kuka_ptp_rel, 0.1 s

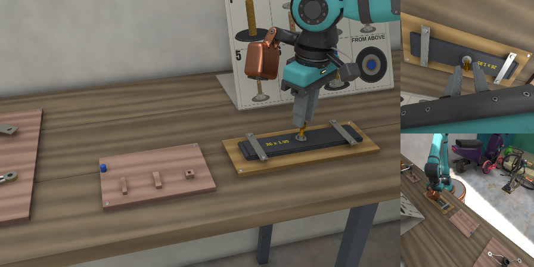R joints -20 -5 112 0 73 15, 561 186 76, 0 0 -100, -10 100 0, 22. Camera 151 756 504, 65 -50 -57, -61 -79 -1

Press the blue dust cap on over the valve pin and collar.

PTP_REL {A1 -1.06, A2 0.22, A3 -1.56, A4 -0.29, A5 -0.41, A6 -1.33}
